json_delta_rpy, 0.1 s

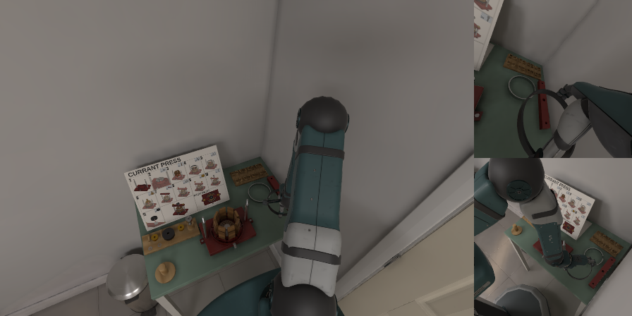R 444 -241 170, 2 -1 -100, 83 -56 2, 96, tips 15 -20 118, 21 117 117, 4 118 118. Base. Camera 14 142 1014, 64 -26 -72, -38 -93 0

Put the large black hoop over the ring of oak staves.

{"arm": {"position": {"x": 1.7, "y": 10.1, "z": 18.3}, "rotation": {"roll": 0.1, "pitch": 0.0, "yaw": 1.5}}}
